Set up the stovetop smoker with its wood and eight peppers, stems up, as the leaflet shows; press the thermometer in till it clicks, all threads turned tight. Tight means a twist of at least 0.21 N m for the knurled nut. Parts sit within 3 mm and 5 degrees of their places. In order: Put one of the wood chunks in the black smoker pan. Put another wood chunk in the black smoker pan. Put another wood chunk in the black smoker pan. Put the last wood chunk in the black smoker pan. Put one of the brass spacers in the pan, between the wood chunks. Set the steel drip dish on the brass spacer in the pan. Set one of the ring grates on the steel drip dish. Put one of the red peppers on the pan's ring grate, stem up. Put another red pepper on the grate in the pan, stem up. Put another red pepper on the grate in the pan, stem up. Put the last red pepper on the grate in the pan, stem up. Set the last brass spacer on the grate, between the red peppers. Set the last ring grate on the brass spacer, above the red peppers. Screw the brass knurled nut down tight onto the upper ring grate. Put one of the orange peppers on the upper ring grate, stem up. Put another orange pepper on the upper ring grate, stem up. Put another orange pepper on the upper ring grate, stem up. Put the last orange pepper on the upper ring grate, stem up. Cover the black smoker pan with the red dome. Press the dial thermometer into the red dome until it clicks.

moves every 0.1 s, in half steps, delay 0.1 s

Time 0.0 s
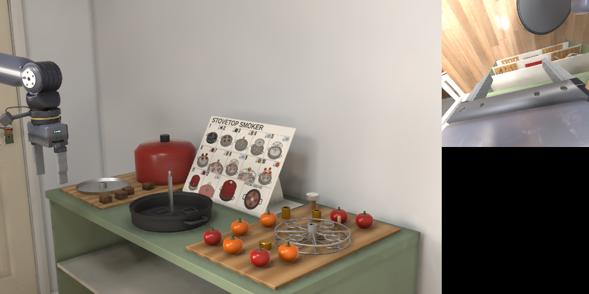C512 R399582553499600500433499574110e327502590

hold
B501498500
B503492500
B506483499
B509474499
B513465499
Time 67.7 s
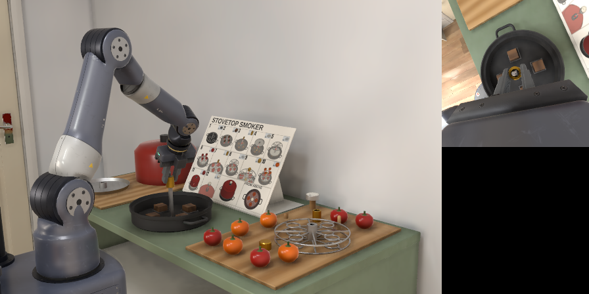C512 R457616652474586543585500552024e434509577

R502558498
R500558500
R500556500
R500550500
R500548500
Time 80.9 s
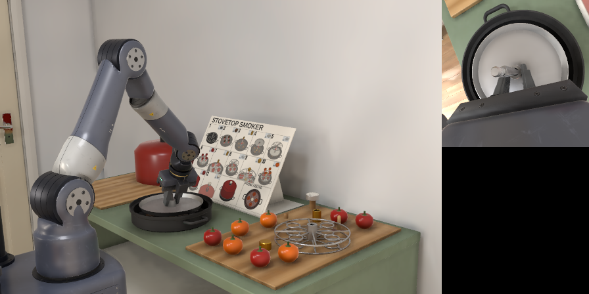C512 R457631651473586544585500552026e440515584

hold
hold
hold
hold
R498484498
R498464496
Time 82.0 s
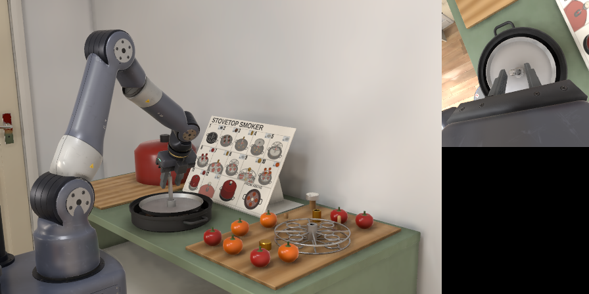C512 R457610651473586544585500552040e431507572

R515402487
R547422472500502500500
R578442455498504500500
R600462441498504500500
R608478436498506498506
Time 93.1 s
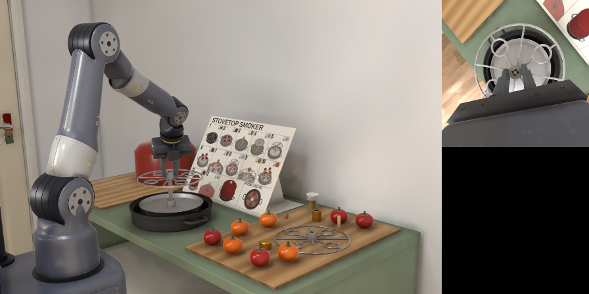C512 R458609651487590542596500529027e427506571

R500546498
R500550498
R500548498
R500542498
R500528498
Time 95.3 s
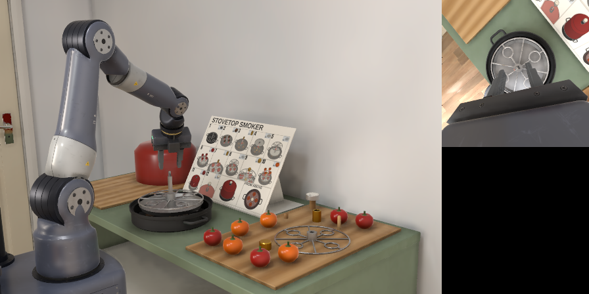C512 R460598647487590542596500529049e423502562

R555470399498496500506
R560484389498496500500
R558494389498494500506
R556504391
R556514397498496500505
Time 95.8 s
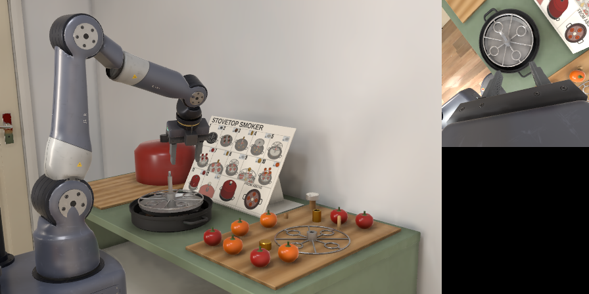C512 R475591619486590541594500533063e421501552

R553526400498496500500
R551538406498496500505
R544556418498496498500
R534570435498496498500
R526584452
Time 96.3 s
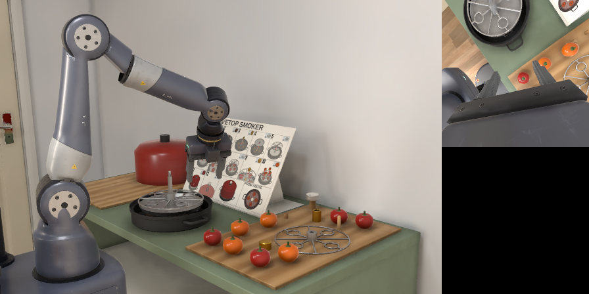C512 R488603594485590540593500537073e431502550

R519588468
R510588483498500500500
R503578494
R500558498
R500538498
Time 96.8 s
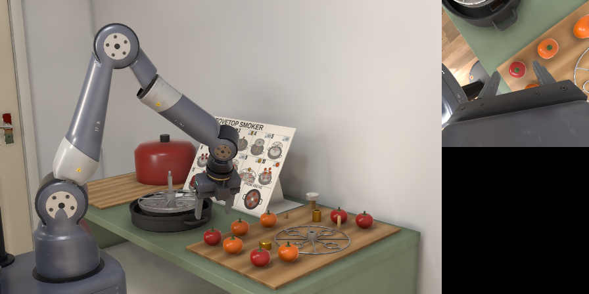C512 R491624590484590540593500537073e446508553

R498518498
hold
hold
hold
R500500500
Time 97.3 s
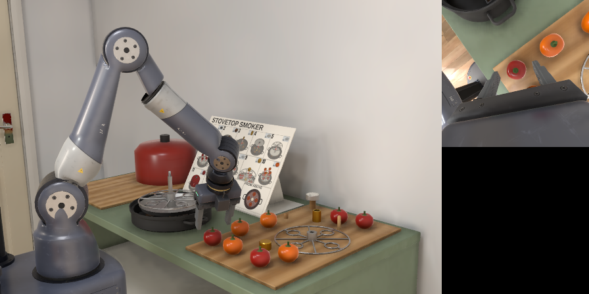C512 R491627590484591539593500537073e447509553

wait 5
R498500500
hold
hold
hold
R496512502
R492526503
R494538503
R498542502
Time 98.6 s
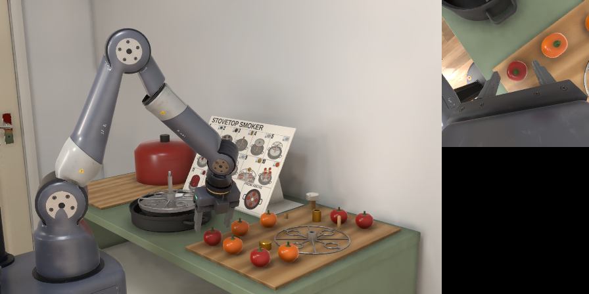C512 R490631590484591539593500537073e450511555

R500536500
R500524498
R498512498
hold
hold
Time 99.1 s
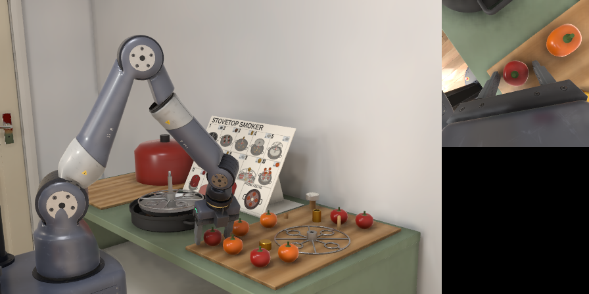C512 R490638590484591539593500537073e455513556

R500498500500500500472
hold
hold
hold
hold
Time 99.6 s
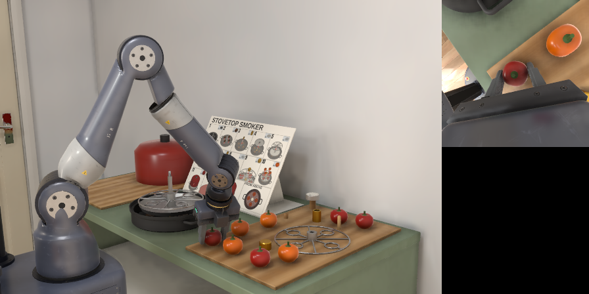C512 R490638590484591539593500537048e455513556

hold
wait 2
R498486498
R496470500
R489454511
R476446526
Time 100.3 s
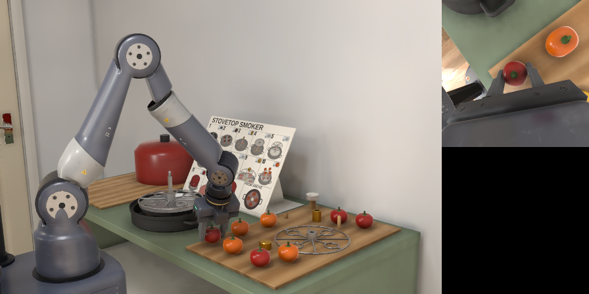C512 R489632591484591539593500537047e450510555

R455444552
R435450574
R422460585
R420468587
R419470591
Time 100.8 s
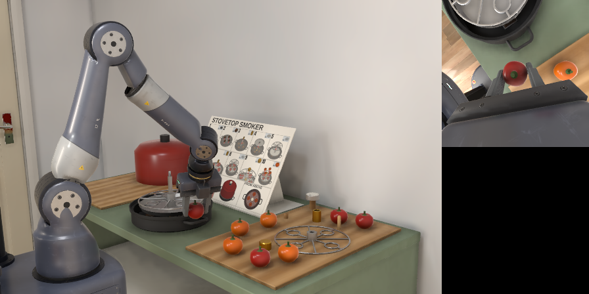C512 R472620610485591539593500537047e433504558

R422470589
R422472587
R422474589
R424480585
R433490574
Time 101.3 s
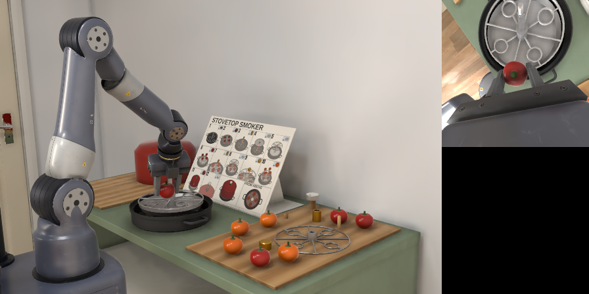C512 R451614634485591538593500537047e422502562

R453510554
R471528534
R489534515502500502500
R498528504
R502516498
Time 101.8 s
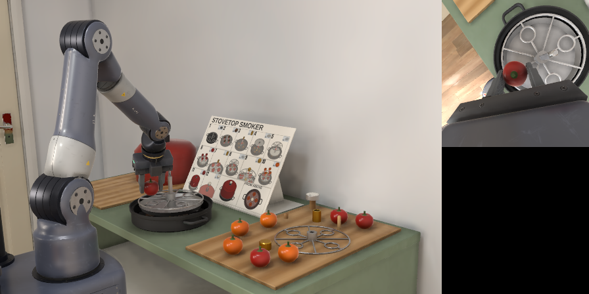C512 R444620642484591539593500537047e424505570

hold
hold
hold
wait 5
R500508500
R500516500
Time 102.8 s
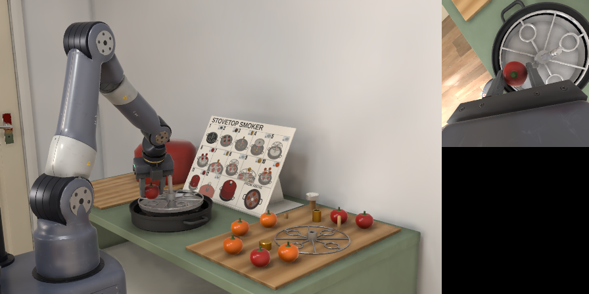C512 R444620642484591539593500537047e424505571

R500520500
R500516498
R500508498
hold
hold
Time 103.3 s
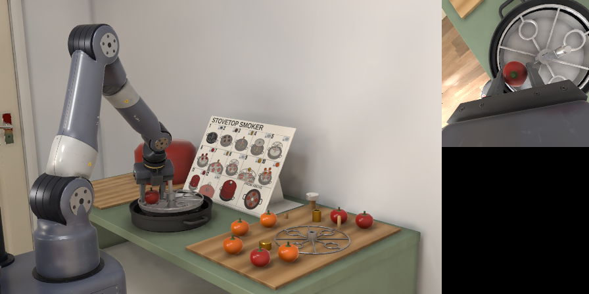C512 R444624642484591539593500537047e426506573

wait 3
R502500498
hold
hold
R500498498
hold
hold
R500500498500500500515
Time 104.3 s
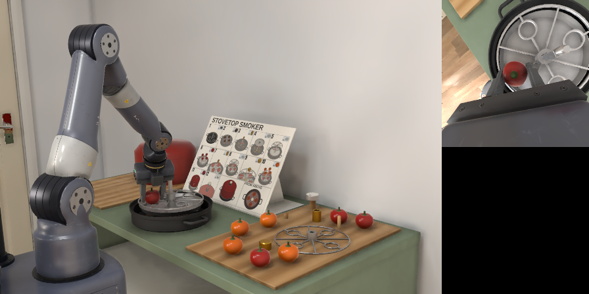C512 R444624642484591539593500537048e426506573

hold
R500498498
hold
hold
hold
R500484498
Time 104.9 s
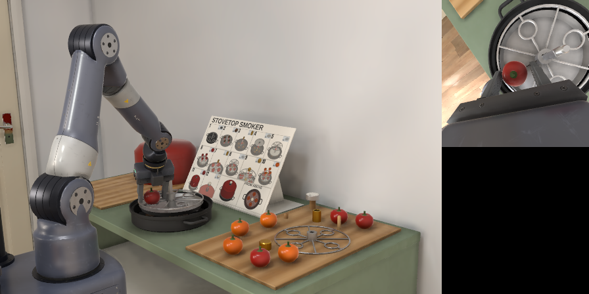C512 R444624642484591539593500537062e426506573

R500466496
R505452486502496500500
R515446471500492500500
R532452437500486500500
R547464404500478500500
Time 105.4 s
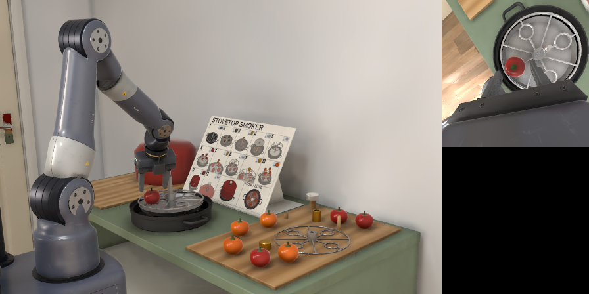C512 R449612633481590538590500544062e422502563

R557480385500474500500
R557492381498474500506
R563500379498472500500
R567502382498470498500
R573502384498470500500
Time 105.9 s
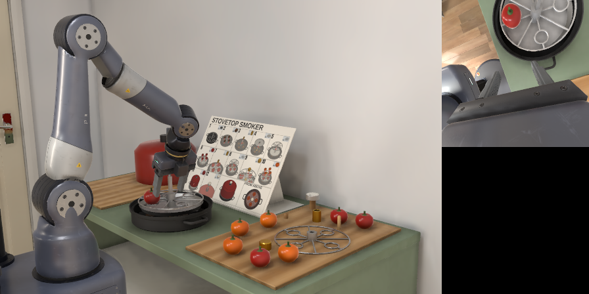C512 R464610605473590534577499564068e424501553

R578502389498472500500
R586504395498472500500
R591502404498470500504
R597502410496470500500
R600504413496472500500
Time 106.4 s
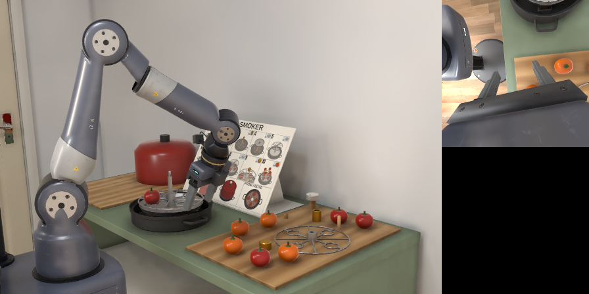C512 R487610578465590525558500582072e441506550

R602506419498472498500
R601510425500474498500
R597522432498476500500
R588534438498476500500
R569552452498480500500
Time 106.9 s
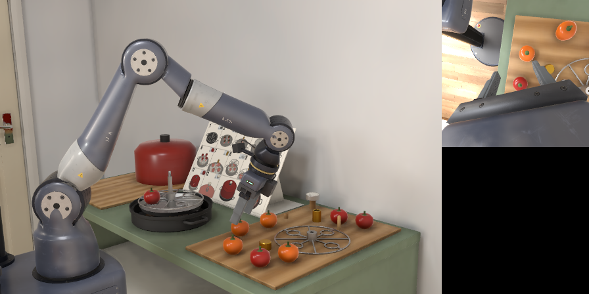C512 R515615557460590515535500594072e463518546

R549566466498488500500
R526560484500494498500
R507542495
R498520500
hold
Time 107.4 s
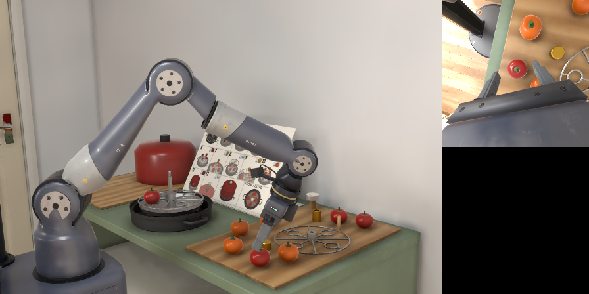C512 R520626554460590514531500595072e473526545

R500500500
hold
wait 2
R494512501
R492526503
R494538503
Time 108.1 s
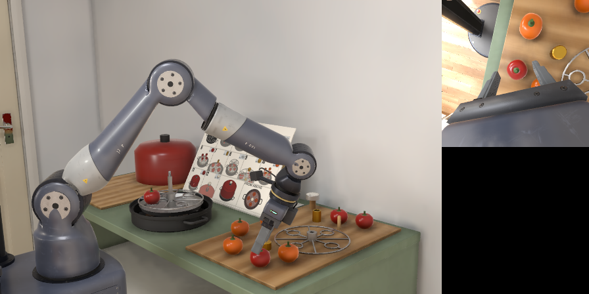C512 R519630554460591514531500595072e474527545

R498540500
R498536500
R498524500
R498512500
hold
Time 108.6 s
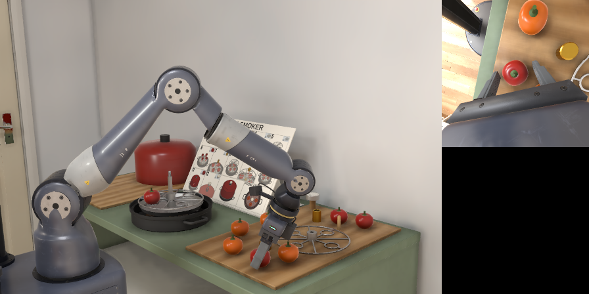C512 R519638554460591514531500595072e477531545

hold
R498498500500500500473
hold
hold
hold
hold
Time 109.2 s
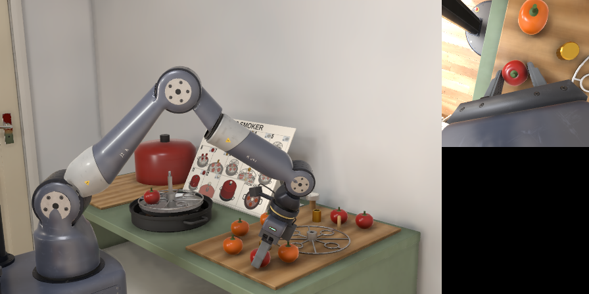C512 R519637554460591514531500595049e477531545

hold
hold
hold
R500484500
R498468502
R491448511
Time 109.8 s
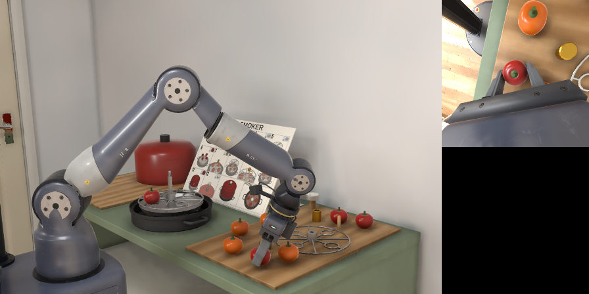C512 R519634555460591514531500595048e476529545

R482436526
R463434555
R446442581
R439456597
R434468602
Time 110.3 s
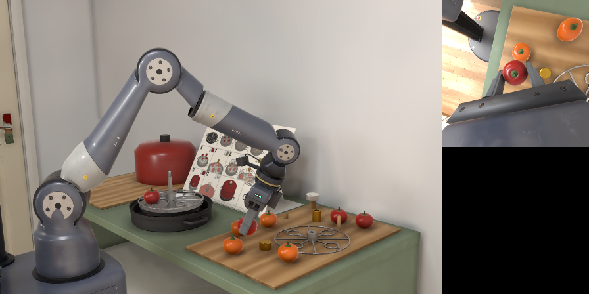C512 R508619571460591513531500595048e463518552

R434478604
R432482606
R432486606
R432486604
R434486604
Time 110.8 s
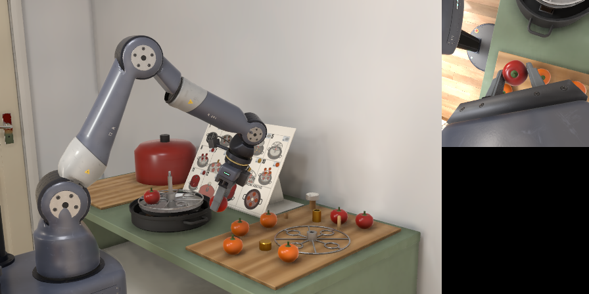C512 R490615600460591513531500595048e451513563

R434488604
R434488604
R432488604
R437494599
R444504587
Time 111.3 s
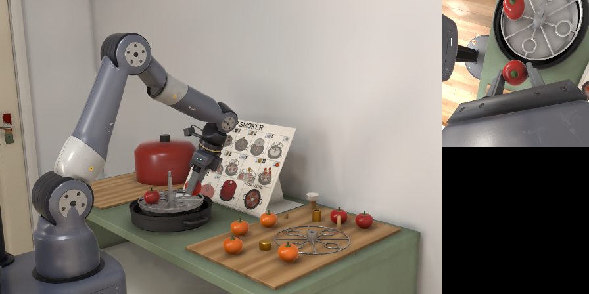C512 R473612627460591512531501595048e443512574

R458520568
R476532540
R490536517
R498530504
R500516498502500500500
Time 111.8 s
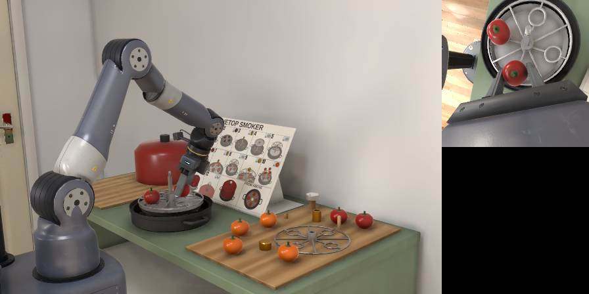C512 R467620638460591513531501595048e444516581

R500504498
hold
hold
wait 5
R498506498
R496516498
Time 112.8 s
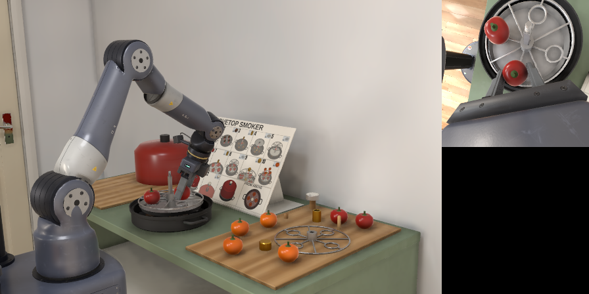C512 R466622638460591513531500595048e444516582

R496518500
R498514498
R500508498
hold
hold
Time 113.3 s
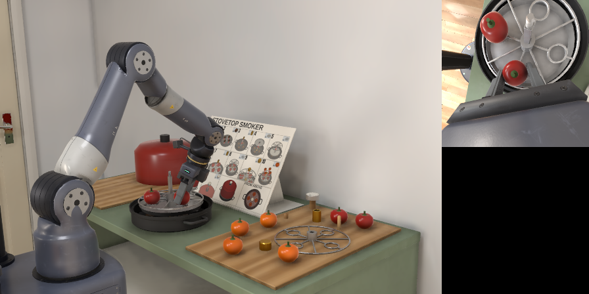C512 R466624638460591513531500595048e445517583

hold
hold
R498500498500500500514
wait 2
R500498498
hold
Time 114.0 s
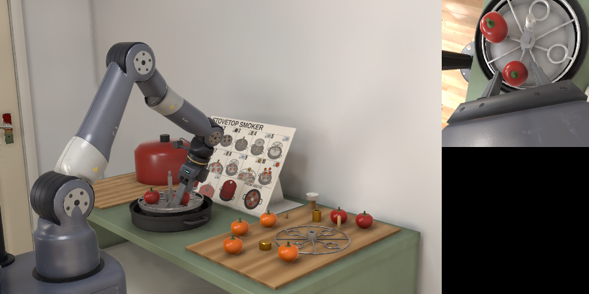C512 R466624638460591513531500595062e445517583

hold
R500484498
R500470498
R506458497500494500500
R517456493500486500500
R545460490500466498500
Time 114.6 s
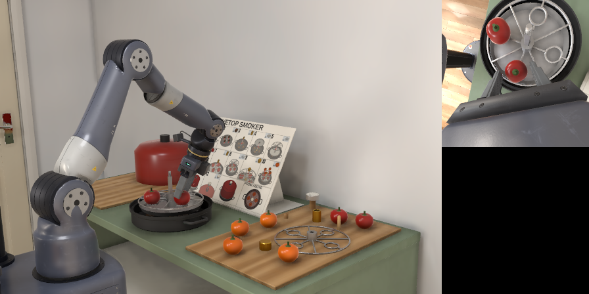C512 R469615637459591510523500597062e444515581

R574470485500446496500
R594484480499430492500
R604496479499420486500
R608502478501418488500
R612504478503416490506
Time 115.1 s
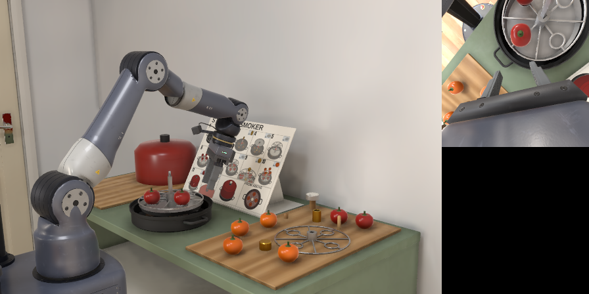C512 R496613633469594485456500590062e455526587

R610504478503416492500
R609504476503416494500
R607504474500416498500
R601504471496418500500
R595504466490418501500
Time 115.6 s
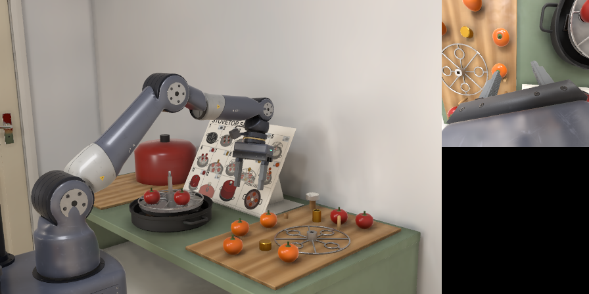C512 R525614626489594468405500533068e467540592

R595504466484416501500
R603504473480416498500
R610504482478418496504
R618504487477418492500
R623504491477416490500
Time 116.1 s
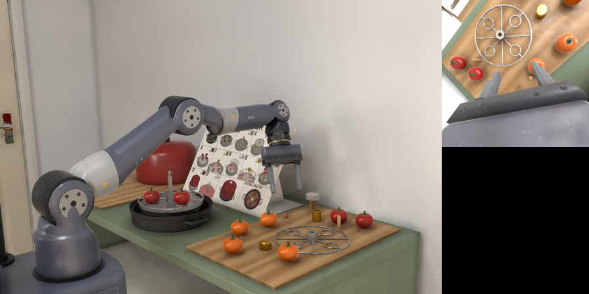C512 R551615621517588455406500465072e475556595

R623502489479414486500
R618502485484416482500
R616500480486414481500
R612502482490416481500
R606508484494420481500
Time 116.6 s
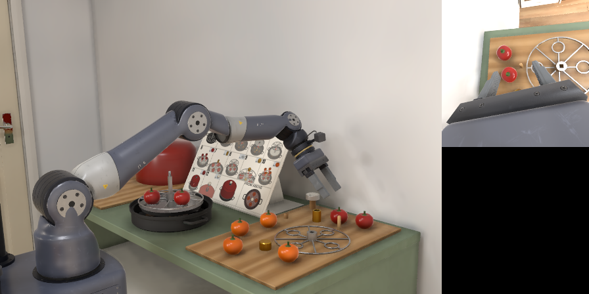C512 R586617616562575477465499406072e479554588

R594514484497428486500
R571522488499442490500
R549530490503460492500
R524532496502480496500
R506528501502492498500
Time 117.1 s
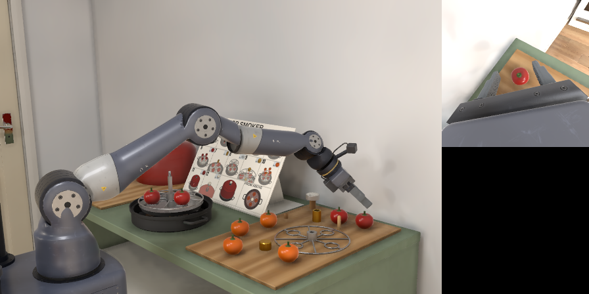C512 R601624614570571502503500400072e485557579

R498516502
hold
hold
hold
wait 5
R498512498
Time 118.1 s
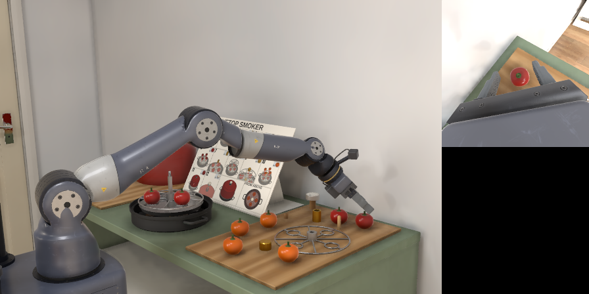C512 R600625614571571503503500400072e486558579

R498528496
R498538496
R498540498
R498534498
R500524498
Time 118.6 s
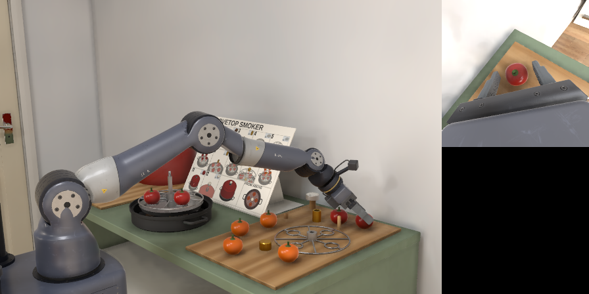C512 R600635613571571503503500400072e487562579

R498512498
R498502500
hold
R498498500500500500473
hold
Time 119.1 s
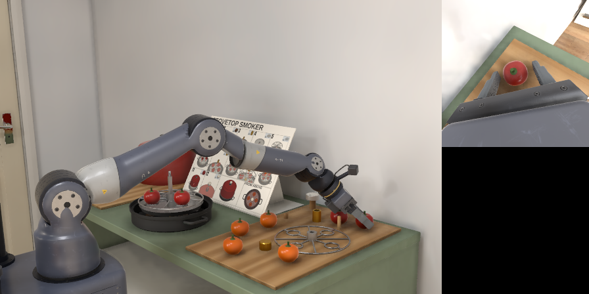C512 R600637613571571503503500400067e487563580

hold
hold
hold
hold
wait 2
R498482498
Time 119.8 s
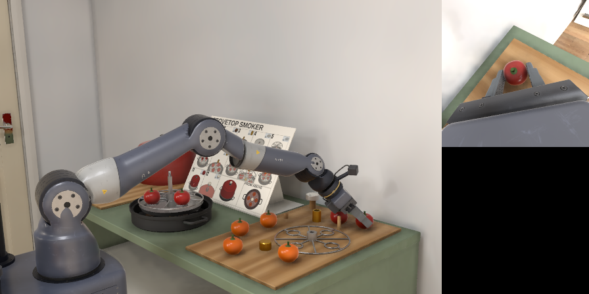C512 R600637613571571503503500400048e487563580

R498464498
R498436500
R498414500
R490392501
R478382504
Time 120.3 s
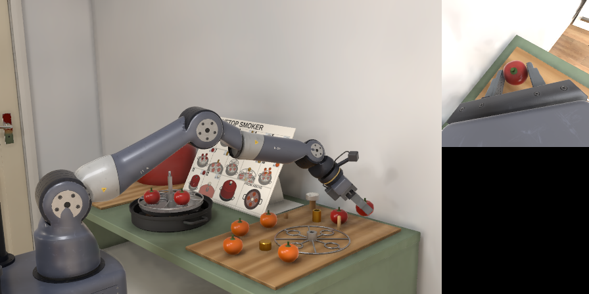C512 R600618613571571503503500400049e484554578

R455386514500502500500
R430404522500504500500
R407424532500504500500
R390446534500504500500
R386470538500504502500
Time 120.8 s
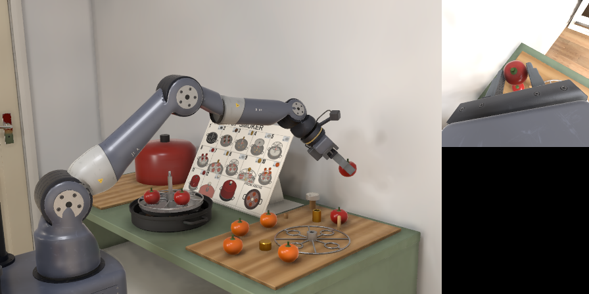C512 R583596619571570501501500400048e468531578

R382482539500504502500
R378492539500504500500
R378498539500504500500
R380500539500504502500
R380502539500506502500
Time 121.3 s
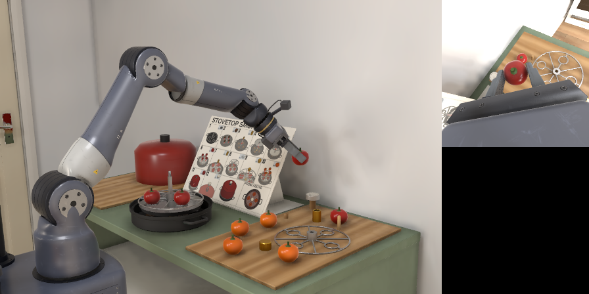C512 R550592630571570499498500400048e448517580

R378502539
R380500539500504500500
R378500541500504502500
R376502541500504502500
R378502539500504502500
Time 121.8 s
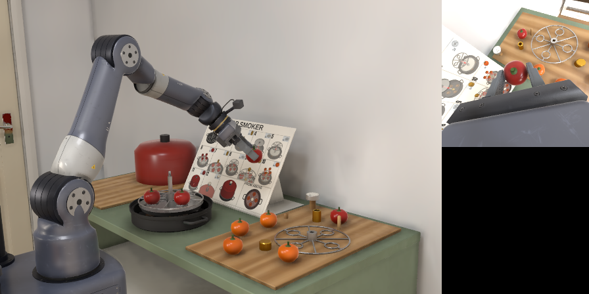C512 R515592642571571495493500400048e433511582

R376500541500504500500
R378500541500504500500
R378502539500504502500
R380504539500504502500
R382506539502504502500
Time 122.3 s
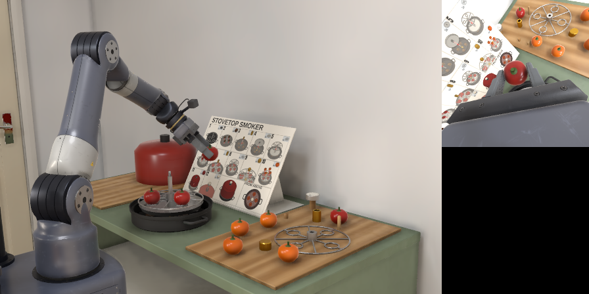C512 R485592651571570493490500400048e420510586

R390510536500504502500
R392516534500504502500
R399528533500504500500
R411542528500504500500
R440558519
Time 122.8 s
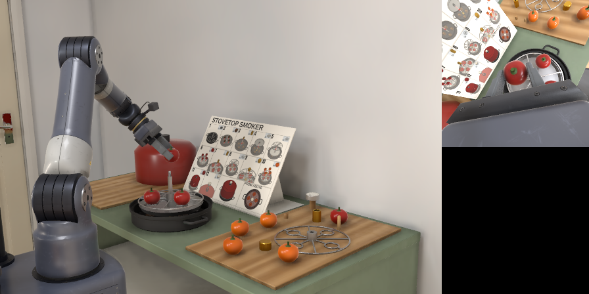C512 R456597661571570490487500401048e410515595

R467572509
R488574503
R496570502
R500554500
R500534498
